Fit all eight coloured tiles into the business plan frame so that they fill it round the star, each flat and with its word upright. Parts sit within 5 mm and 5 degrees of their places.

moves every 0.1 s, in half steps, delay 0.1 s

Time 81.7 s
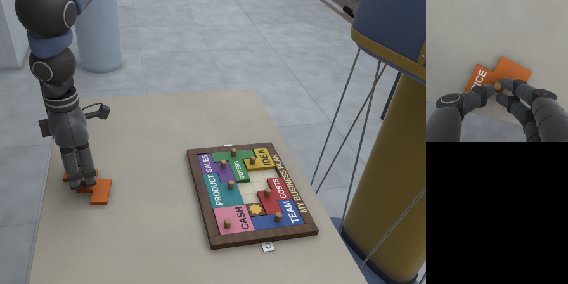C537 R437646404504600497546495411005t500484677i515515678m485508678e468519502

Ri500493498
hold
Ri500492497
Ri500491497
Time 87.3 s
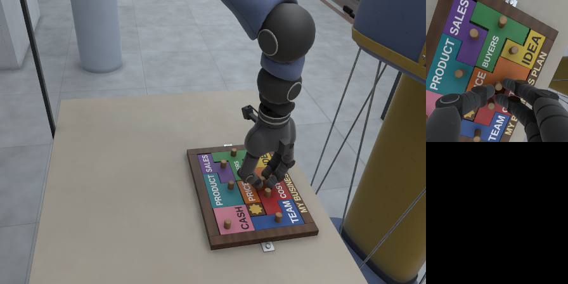C537 R537644408506599513585488552011t500482676i515520679m485510676e474511473

Ri500502499m500511502
R502494499t500495500i500501500m500508501
R502480499t500486500i500510500m500514501
R497462503t500479500i500518500m500520500
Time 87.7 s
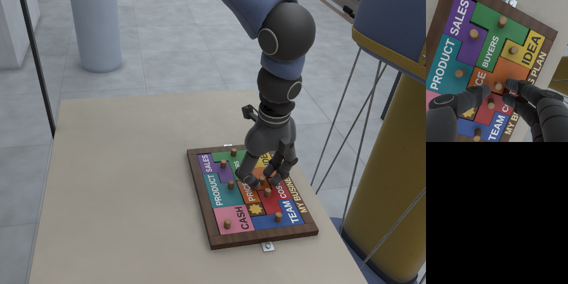C537 R537644408506599513585488552024t500476676i515523678m485522677e474510473

R475444524498500501500t500475500i500525500m500525500e488452549
R450438550496500501500t500482500i500520500m500520500
R427446574492500503500i500512500
R415462587492500503500
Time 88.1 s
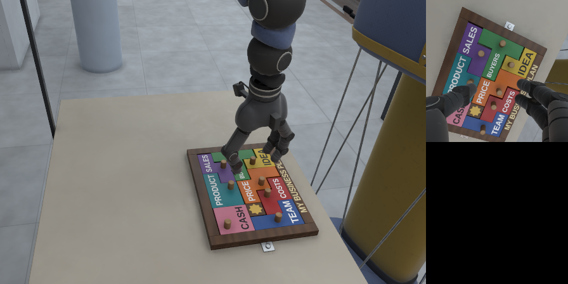C537 R527632417504599510585491552077t500449676i515549678m485548678e470499490

R410468591493500505500e484470655
R409464589493500505500e496466653
R413456587493500505500e506466655
R414450585495500504500e512470655
